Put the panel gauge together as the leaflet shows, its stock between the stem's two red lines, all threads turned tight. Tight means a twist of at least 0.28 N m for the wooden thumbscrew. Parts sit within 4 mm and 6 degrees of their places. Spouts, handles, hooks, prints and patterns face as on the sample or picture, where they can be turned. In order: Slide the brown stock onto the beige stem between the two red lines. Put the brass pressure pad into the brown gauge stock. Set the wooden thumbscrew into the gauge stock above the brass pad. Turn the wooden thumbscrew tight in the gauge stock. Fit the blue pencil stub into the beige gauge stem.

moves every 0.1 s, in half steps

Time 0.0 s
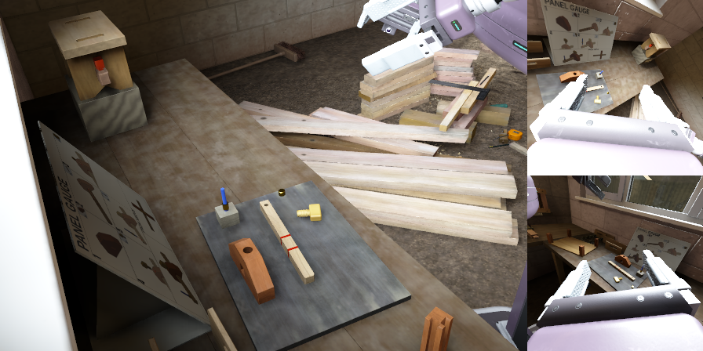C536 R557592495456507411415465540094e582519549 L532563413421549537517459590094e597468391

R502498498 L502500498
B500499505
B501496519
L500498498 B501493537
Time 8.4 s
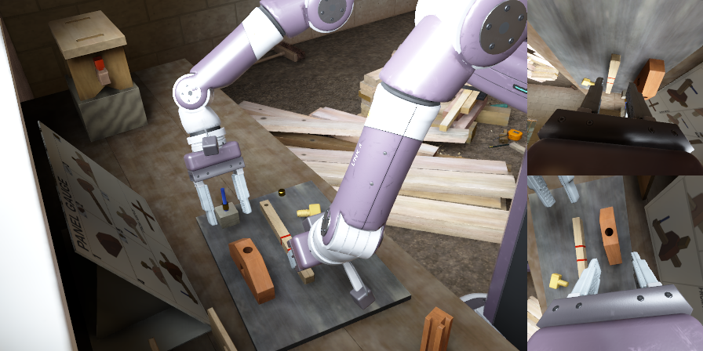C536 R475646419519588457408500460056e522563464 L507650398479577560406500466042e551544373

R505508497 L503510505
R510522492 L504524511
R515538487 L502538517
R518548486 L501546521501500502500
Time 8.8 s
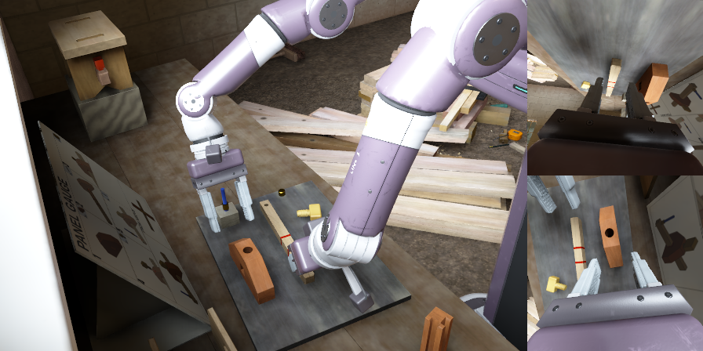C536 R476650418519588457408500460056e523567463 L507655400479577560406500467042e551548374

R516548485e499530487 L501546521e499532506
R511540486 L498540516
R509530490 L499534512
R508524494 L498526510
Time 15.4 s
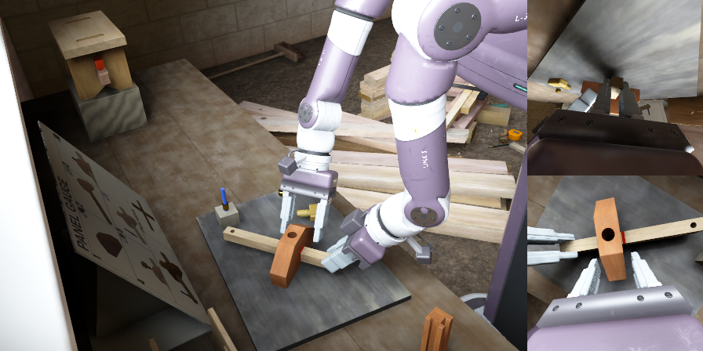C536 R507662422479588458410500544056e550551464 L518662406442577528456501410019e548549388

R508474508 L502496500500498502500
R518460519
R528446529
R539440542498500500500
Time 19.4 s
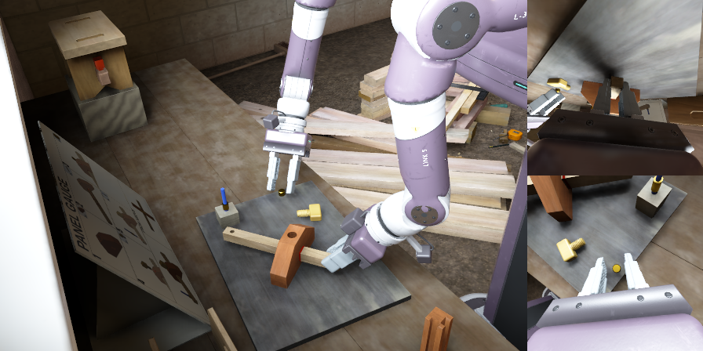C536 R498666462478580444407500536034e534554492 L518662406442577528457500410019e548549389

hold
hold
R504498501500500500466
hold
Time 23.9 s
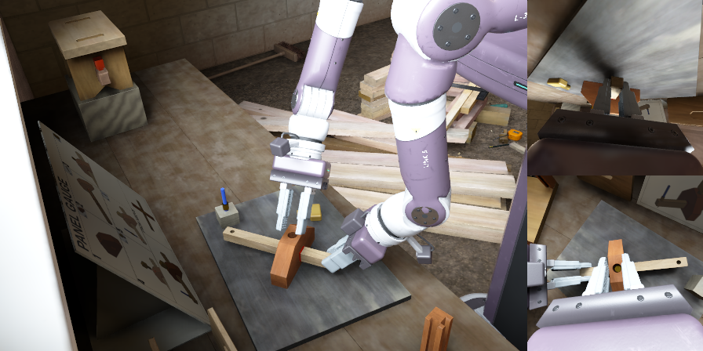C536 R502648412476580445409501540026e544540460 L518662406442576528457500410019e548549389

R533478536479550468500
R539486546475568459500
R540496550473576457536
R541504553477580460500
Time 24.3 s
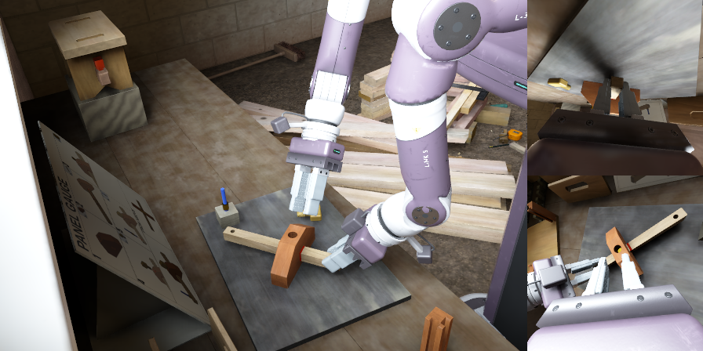C536 R509645421472577443439531573032e548536464 L518662406442576528457500410019e548549389

R542508557483582465500
R541510561494580474500
R539514561504574482500
R532516555517556496500
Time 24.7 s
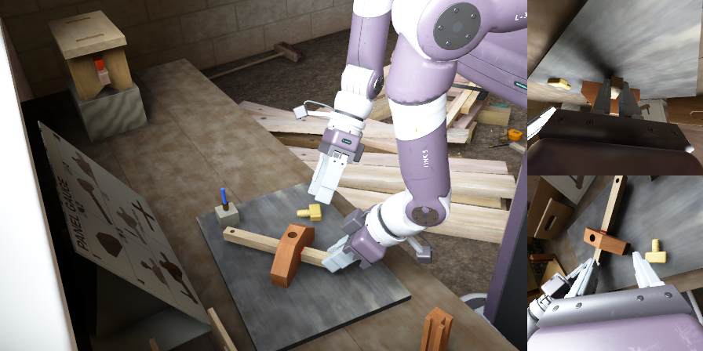C536 R517648433458581459495543590062e556533465 L518662406442576528457500410019e548549389

R526514547529538507500
R517510535541520518500
R510510527547506527500
R505508522548496532500
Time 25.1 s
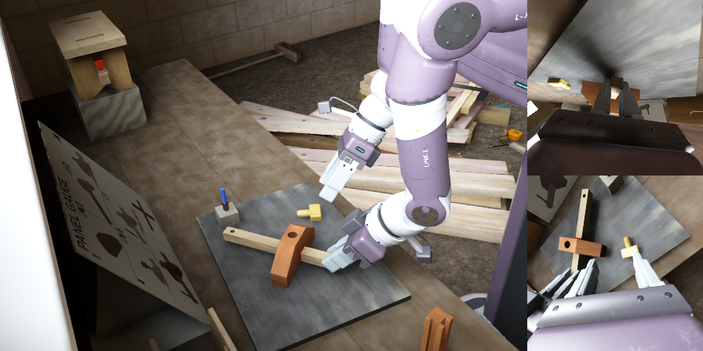C536 R520650441444582488509520598062e561534455 L518662406442576528457500410019e548549389

R502508519544492533500
R499512514527492525500
R496516509511494515500
R497510503
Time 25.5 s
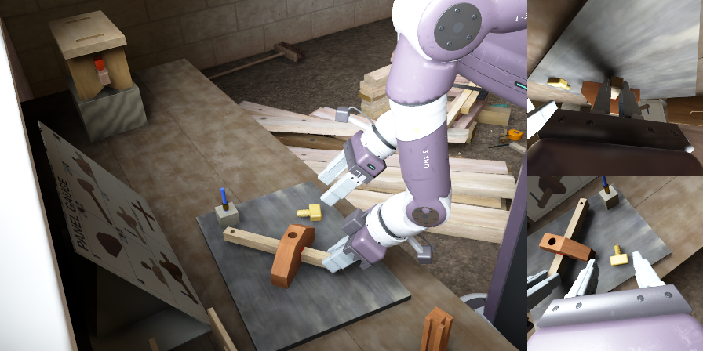C536 R520653444430572501502500600062e562542445 L518662406442576528457500410019e548549389

hold
R502500500
hold
hold
hold
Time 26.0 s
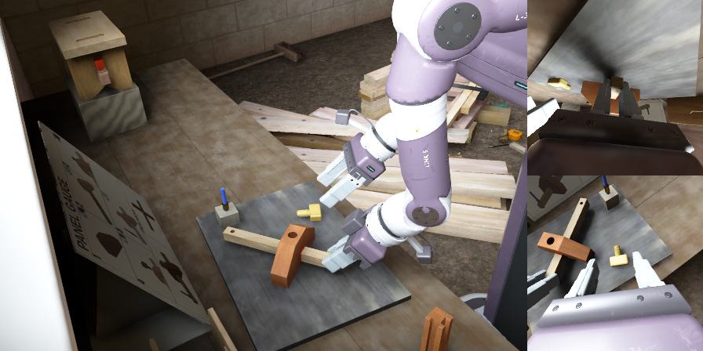C536 R520654445430571501502500600062e562543445 L518662406442576528457500410019e548549389

R498506501501500502500
R493516504
R485528505e470532489
R480536506e464538487
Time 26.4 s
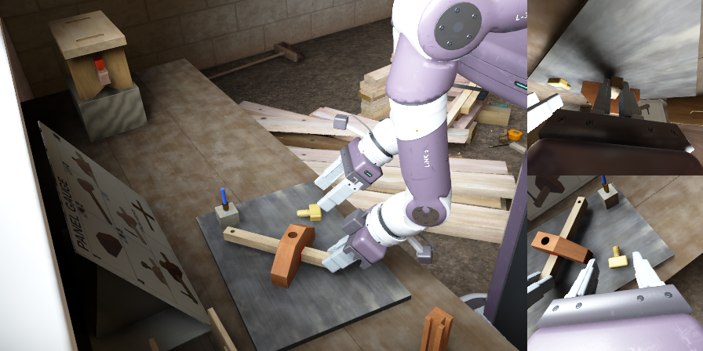C536 R518657445429571501502500600062e559547444 L518662406442576528457500410019e548549389

R481538504 L500498500
R485532503
R489524502
R491520502
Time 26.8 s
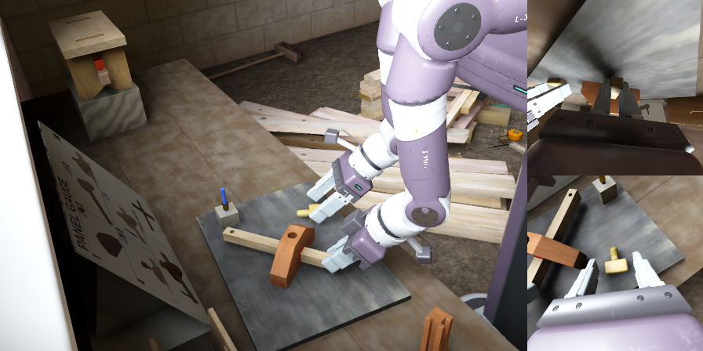C536 R514665446429571501502500600062e555554444 L518662406442576528457500410019e548549389

R496510501500498500500
hold
R502498500
R502498500500500500460
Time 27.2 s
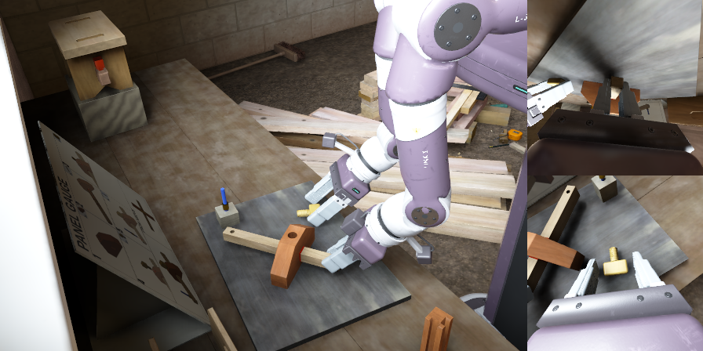C536 R513666446429571501501500600062e554556444 L518662406442576528457500410019e548549389

R502498500500500500460
R502498500500500502460
R502498500500500502490
R502498500500500500490
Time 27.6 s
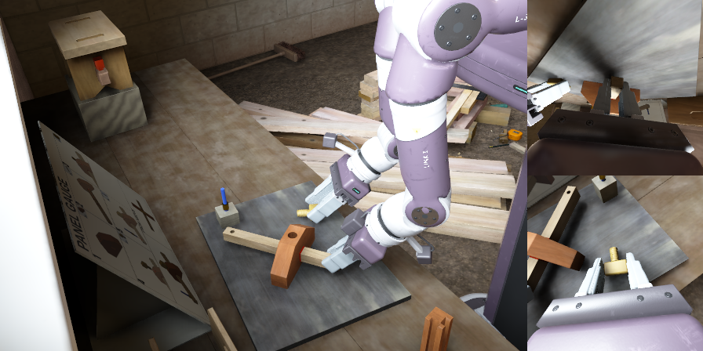C536 R513666446429570501501500600041e554556444 L518662406442576528457500410019e548549389

R502498500500500500490
hold
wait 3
R500484500
R499468498499502498500
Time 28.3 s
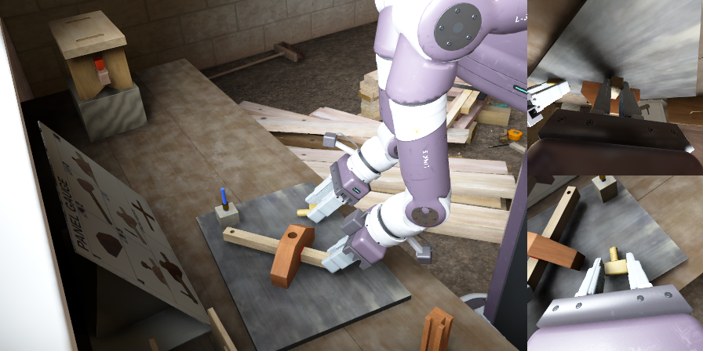C536 R513665446429570501501500600041e554555444 L518662406442576528457500410019e548549389

R494446488490510489500
R490434481480520479500
R487436474470530468500
R489446469463536458500
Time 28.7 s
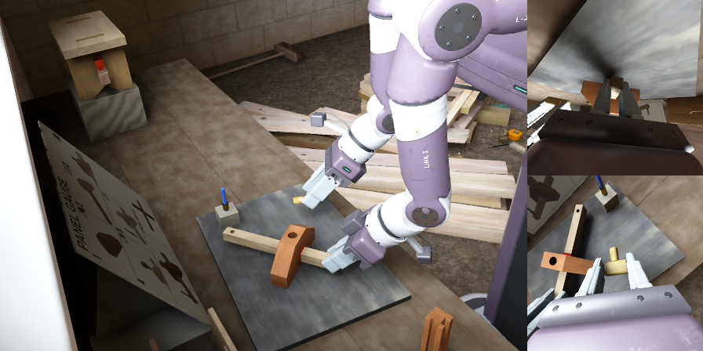C536 R511653442439579500514512598041e552538447 L518662406442576528457500410019e548549388

R489454467458540453500e471424534 Le502500499
R488462464456542453500
R488468462456542453500
R488472464456542453500
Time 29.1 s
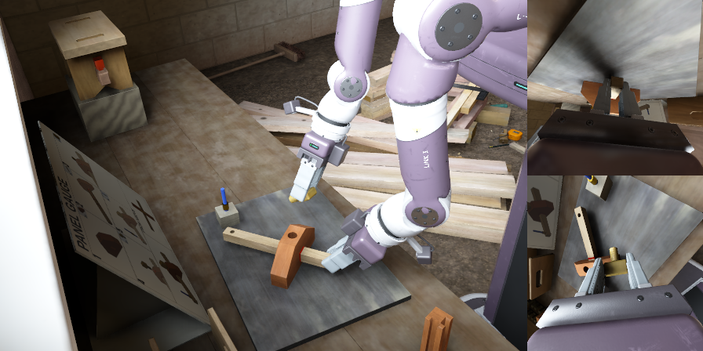C536 R509646434466593487549529582041e549527456 L518662406442576528457500410019e549549389

R489472467458542453500e513520559
R490472465458542453500
R487476460455542455500
R485480459453542454500
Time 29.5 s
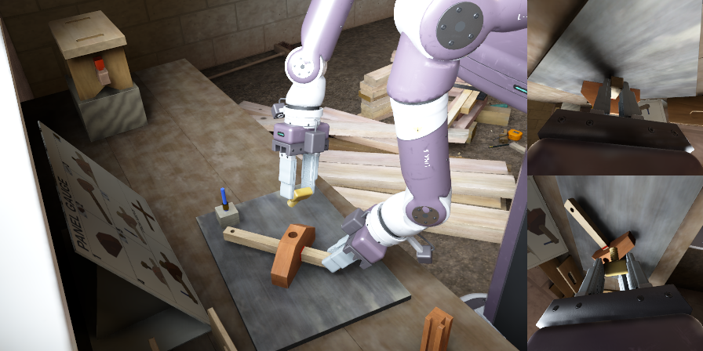C536 R506641426490593465580528553041e548531465 L518662406442576528457500410019e549549389

R488486462453542454500
R490490465455540455500
R491500469460536460500
R492508473467532466500
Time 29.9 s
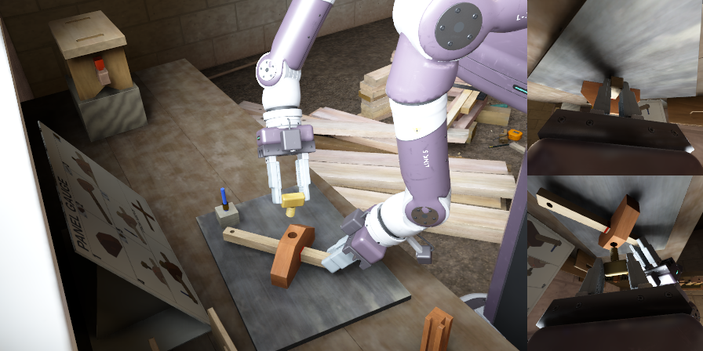C536 R503639419505579439597510520041e542539469 L518662406442576528457500410019e549549389

R496514483477522476500
R498514491486512489500
R501510496495506497500
hold
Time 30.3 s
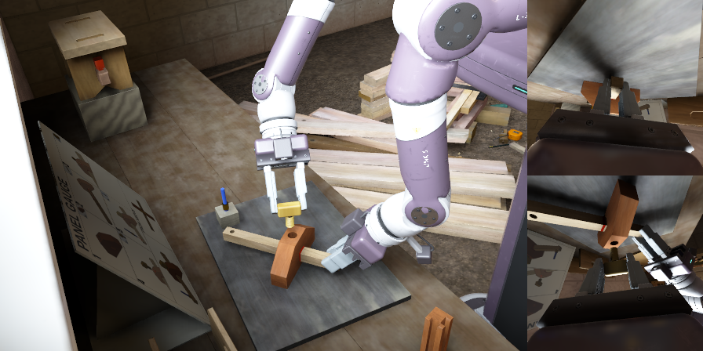C536 R502642416506571430600501509041e539545470 L518662406442576528457500410019e549549389

hold
hold
hold
R504502493508500500500
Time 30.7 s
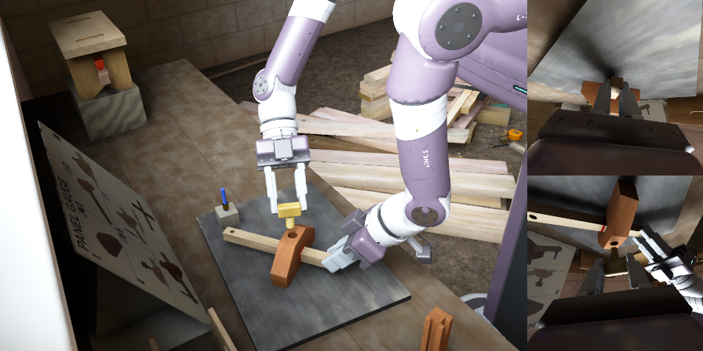C536 R502642416506572430600500509041e539546470 L518662406442576528457500410019e549549389

R507506487515500499500
R508510485518500500500
R507514487518500502500
R504512493
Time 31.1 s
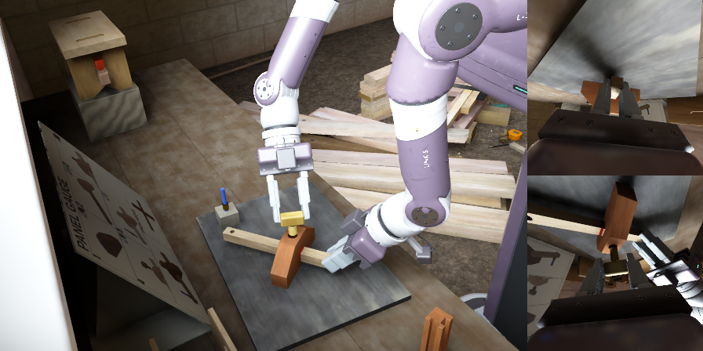C536 R503645413505580440600500509041e539544465 L518662406442576528457500410019e549549389

R502510499
R502508500498500500500
R502506499492500500500
R504506501482500498500
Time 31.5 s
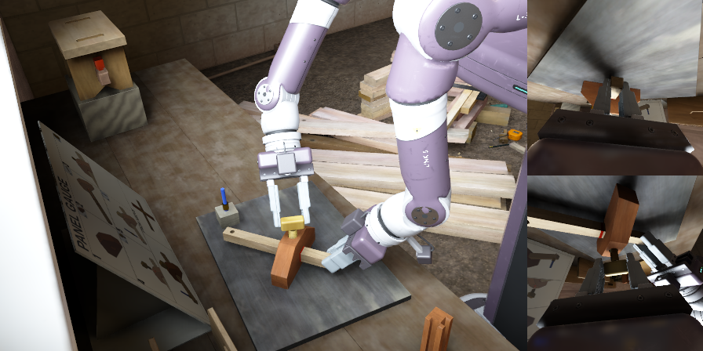C536 R503647413506578438600500509041e539546465 L518662406442576528457500410019e549549389

R503508507476500498500
R503506507484500500500
R501504504
hold
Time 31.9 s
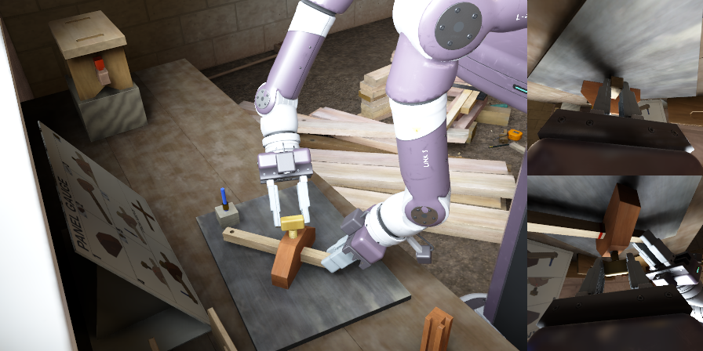C536 R503647414507571429600499509041e538551468 L518662406442576528457500410019e549549389

hold
R502500500
R502498500500500500521
hold
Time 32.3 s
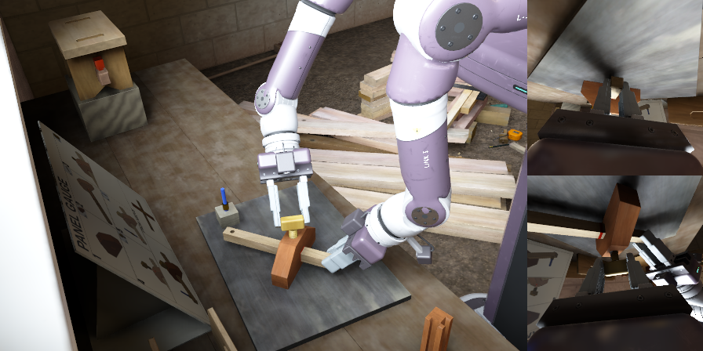C536 R503648414507570429600499509056e538551468 L518662406442576528457500410019e549549389

hold
hold
R504496501
R503486505
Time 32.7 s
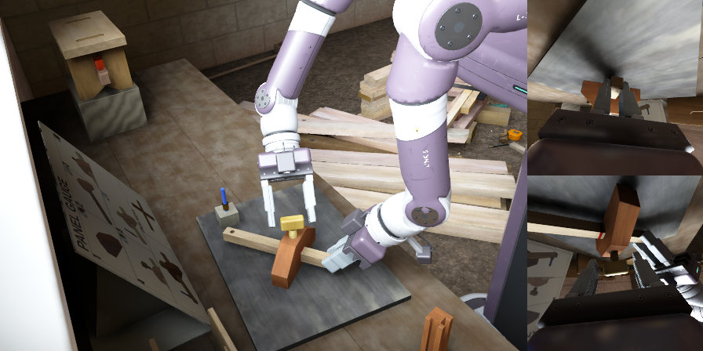C536 R503647414507571429600499509062e538551468 L518662406442576528457500410019e549549389

R502476511503496505500
R500470510510482519500
R501470504519466531500
R502476499528452539500
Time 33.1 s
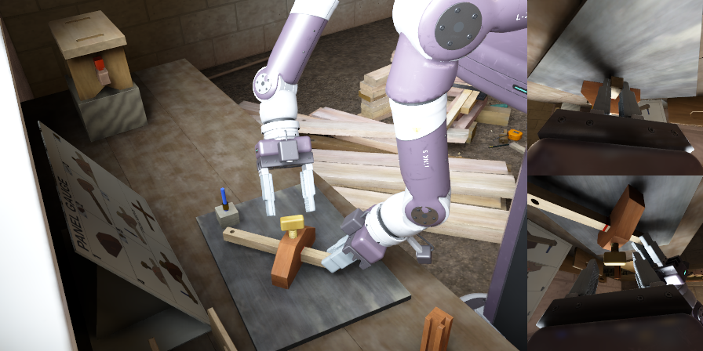C536 R503642416506578438596513526062e540544468 L518662406442576528457500410019e549549389

R503482495531444542500
R504488491533440543500
R504492491532438538500
R502492490533434532500
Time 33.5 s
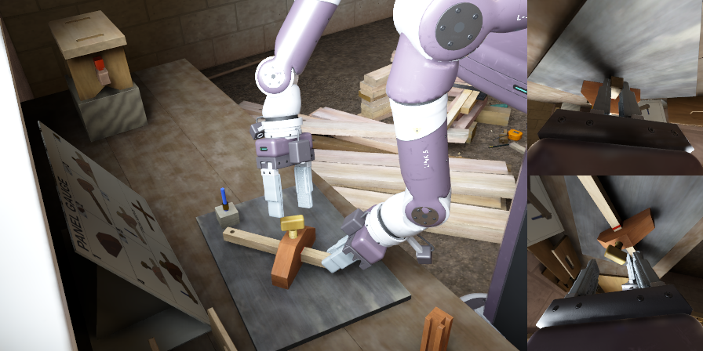C536 R503640414504591460568527568062e543537461 L518662406442576528457500410019e549549389

R504494493534432529500
R504496493533432524500
R504496493534432520500
R503500497533434516500
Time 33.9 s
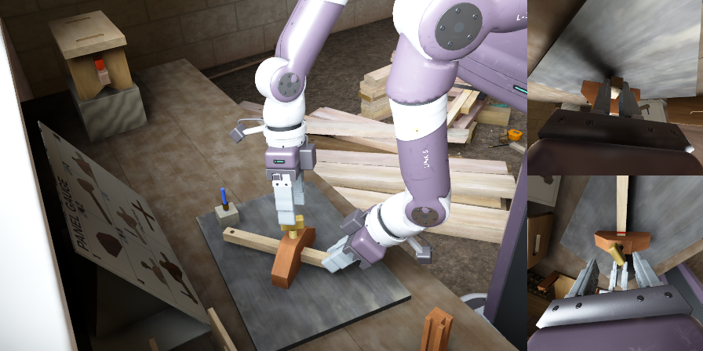C536 R503639412502599485521514597062e544535452 L518662406442576528457500410019e549549389

R502504499530440511500
R502508500521456507500
R502508500514472503500
R502506500508486502500
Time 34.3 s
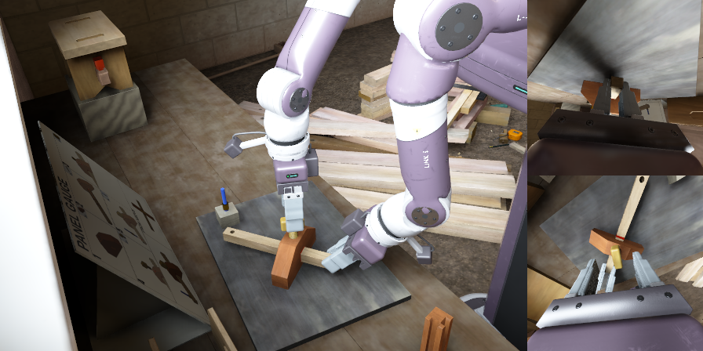C536 R503641412501600499493501600062e544538447 L518662406442576528457500410019e549549389

hold
hold
hold
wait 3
R503498503
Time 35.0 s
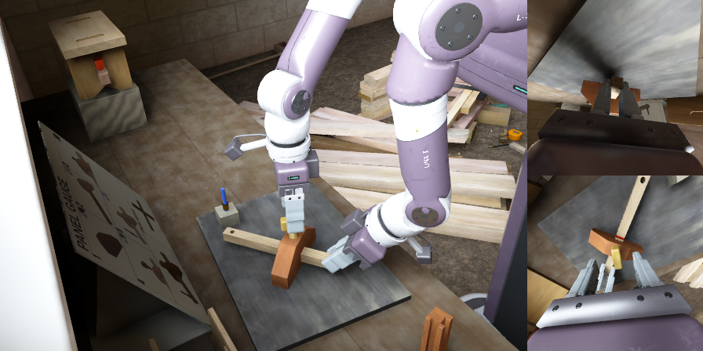C536 R503641412500600500491500600062e544539446 L518662406442576528457500410019e549549389

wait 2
R501498502
hold
R501500502500500500492
R503510505
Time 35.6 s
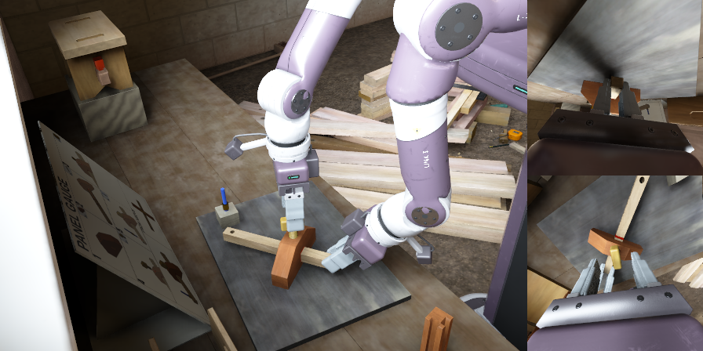C536 R503642413500600500491500600054e544538446 L518662406442576528457500410019e549549389

R503520507
R501528504
R501526502
R501516502
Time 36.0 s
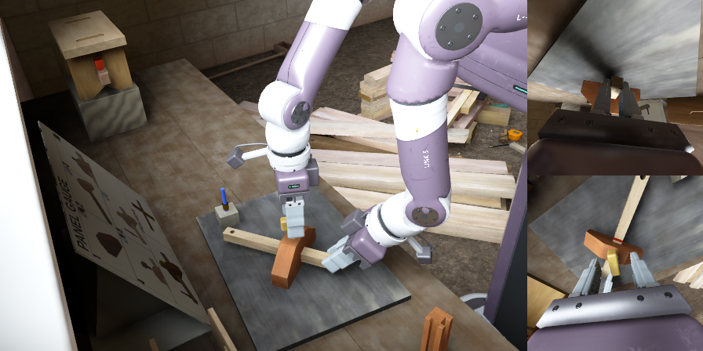C536 R503647414501600500491500600054e543542446 L518662406442576528457500410019e549549389

hold
R502498500
R502496500498500501460
R502498500500500500460
